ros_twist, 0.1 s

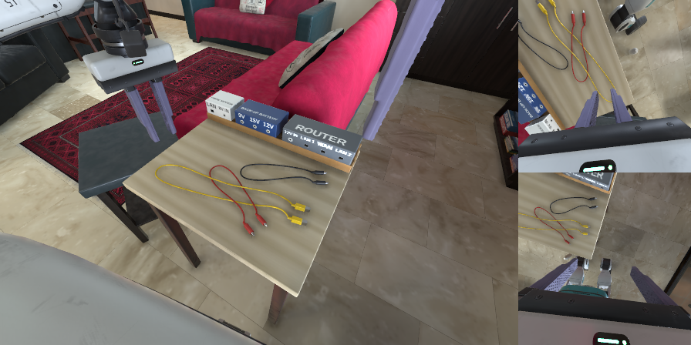R 363 -84 347, 0 0 -100, 0 -100 0, 128. L 422 369 191, 0 0 -100, -91 42 0, 30. Base. Camera 143 29 483, 62 24 -75, 37 -93 0

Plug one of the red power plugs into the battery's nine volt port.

right_twist: {linear: {x: 0.000, y: 0.000, z: 0.000}, angular: {x: 0.00, y: 0.00, z: 0.00}}
right_gripper: {position: 0.128}
left_twist: {linear: {x: 0.000, y: 0.000, z: 0.000}, angular: {x: 0.00, y: 0.00, z: 0.00}}
left_gripper: {position: 0.030}
cmd_vel: {linear: {x: 0.000, y: 0.000}, angular: {z: -0.36}}
